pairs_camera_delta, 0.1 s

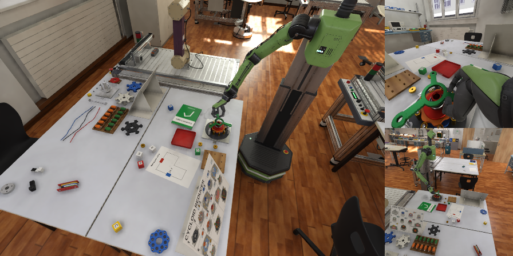R 187 -73 1375, 2 97 24, -99 5 -11, 6, tips 17 31 107, 19 59 109, 7 45 63, -10 43 55. Base. Camera 1789, 3 -67 -74

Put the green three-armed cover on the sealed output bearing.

position x=-2 y=+1 z=+4 rotation rx=+0.0 ry=+0.3 rz=+0.4 grip=-6 thumb thumb_x=-1 thumb_y=+6 thumb_z=-5 index index_x=+2 index_y=-11 index_z=-7 middle middle_x=+0 middle_y=+0 middle_z=+0 ring ring_x=+0 ring_y=+0 ring_z=+0 | base forward=+0 left=+0 turn_left=+0.0
